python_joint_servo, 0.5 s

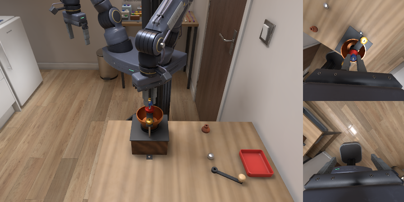R joints -4 17 33 106 -26 73 47, 367 -87 1129, 0 0 -100, 0 -100 0, 110. L joints 31 23 14 92 -28 62 -118, 448 401 1036, 0 0 -100, 93 -37 0, 19. Torso joints 584. Base. Camera 924 778 1500, -63 -49 -61, -61 79 0
right.servo_j([-0.063, 0.302, 0.567, 1.852, -0.462, 1.282, 0.817])
right.gripper.move(0.110)
left.servo_j([0.548, 0.398, 0.252, 1.604, -0.486, 1.086, -2.054])
left.gripper.move(0.019)
torso.move(0.584)
base.move(0.000, 0.000, 0.000)

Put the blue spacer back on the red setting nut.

left.servo_j([0.555, 0.423, 0.242, 1.625, -0.499, 1.041, -2.047])
left.gripper.move(0.032)
